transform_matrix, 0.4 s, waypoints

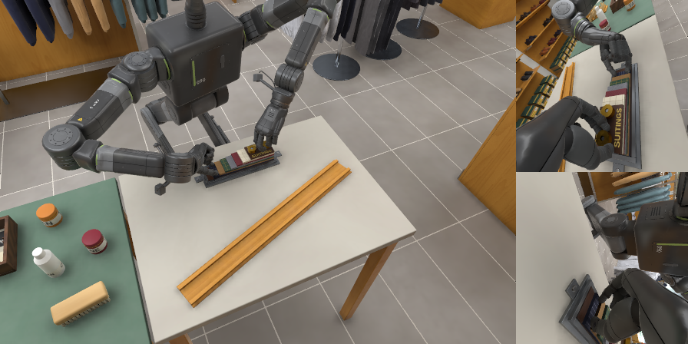R 366 -187 33, 17 60 -78, -96 27 0, 13, tips 14 27 124, 15 67 125, 6 43 73, -10 41 65, -21 40 59. L 415 -9 71, -1 1 -100, -29 96 1, 18, tips 15 -29 124, 23 -61 125, 6 -63 125, -10 -40 64, -21 -40 58. Base. Camera 1026 -527 872, -50 40 -76, 63 78 0
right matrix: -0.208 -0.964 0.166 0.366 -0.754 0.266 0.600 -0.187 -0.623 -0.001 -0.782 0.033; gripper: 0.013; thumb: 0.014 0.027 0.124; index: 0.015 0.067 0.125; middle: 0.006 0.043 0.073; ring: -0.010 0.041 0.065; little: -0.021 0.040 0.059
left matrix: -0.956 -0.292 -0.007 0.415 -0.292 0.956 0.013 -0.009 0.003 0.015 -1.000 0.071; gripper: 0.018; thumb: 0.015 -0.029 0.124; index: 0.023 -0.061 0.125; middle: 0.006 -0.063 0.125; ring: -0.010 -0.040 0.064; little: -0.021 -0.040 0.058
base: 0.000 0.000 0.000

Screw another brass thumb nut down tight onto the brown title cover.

right matrix: -0.207 -0.964 0.165 0.366 -0.760 0.264 0.593 -0.186 -0.616 -0.003 -0.788 0.029; gripper: 0.012; thumb: 0.015 0.028 0.124; index: 0.015 0.066 0.125; middle: 0.006 0.043 0.072; ring: -0.010 0.041 0.064; little: -0.021 0.040 0.058
left matrix: -0.889 0.459 -0.003 0.417 0.459 0.889 0.003 -0.007 0.004 0.001 -1.000 0.071; gripper: 0.002; thumb: 0.018 -0.058 0.113; index: 0.022 -0.047 0.120; middle: 0.006 -0.048 0.119; ring: -0.010 -0.040 0.061; little: -0.021 -0.040 0.055
base: -0.001 0.000 0.000
